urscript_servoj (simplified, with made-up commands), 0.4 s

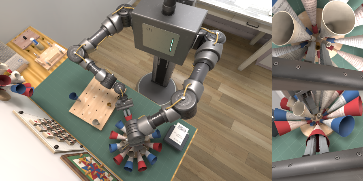R joints 82 24 -112 110 -8 -40 -80, 573 18 101, 59 61 -53, 70 -71 -3, 10. L joints 93 4 -111 49 -70 15 101, 675 121 82, 8 -6 -100, -60 -80 0, 14. Torso joints 714. Base. Camera 665 190 925, -32 -25 -91, -49 87 -7
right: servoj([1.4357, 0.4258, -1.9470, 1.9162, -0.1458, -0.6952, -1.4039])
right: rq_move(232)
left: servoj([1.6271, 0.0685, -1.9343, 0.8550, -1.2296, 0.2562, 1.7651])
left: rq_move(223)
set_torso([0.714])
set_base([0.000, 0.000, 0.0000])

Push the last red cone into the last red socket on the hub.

right: servoj([1.4388, 0.3839, -1.9684, 1.8562, -0.1283, -0.6716, -1.3923])
right: rq_move(228)
left: servoj([1.6249, 0.0651, -1.9384, 0.8479, -1.2302, 0.2603, 1.7605])
left: rq_move(233)
set_torso([0.713])
